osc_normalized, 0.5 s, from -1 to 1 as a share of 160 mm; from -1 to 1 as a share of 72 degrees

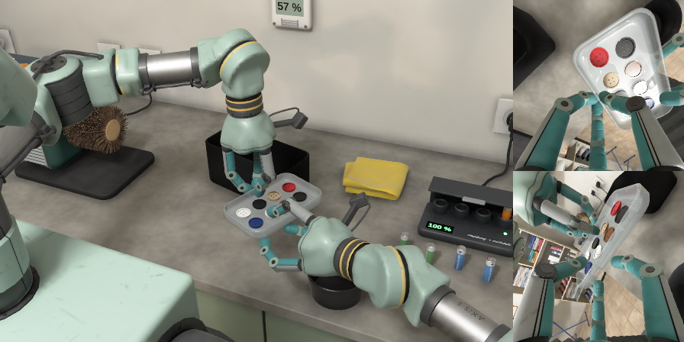R 488 -26 139, 37 90 -21, -8 -19 -98, 42, tips 0 -28 147, 25 15 146, -26 15 146. L 559 49 154, -2 -6 -100, -37 -92 7, 0, tips 0 9 146, 6 -5 145, -5 -5 146. Camera -161 -340 725, 74 39 -55, 44 -90 -6

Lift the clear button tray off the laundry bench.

[0.010, 0.025, 0.003, 0.000, 0.000, 0.000, 0.66, 0.000, 0.067, 0.000, -0.039, -0.028, 0.000, 0.039, -0.027, 0.000, 0.000, 0.005, 0.001, 0.000, 0.000, 0.000, 0.56, 0.000, 0.000, 0.000, 0.000, 0.000, 0.000, 0.000, 0.000, 0.000]
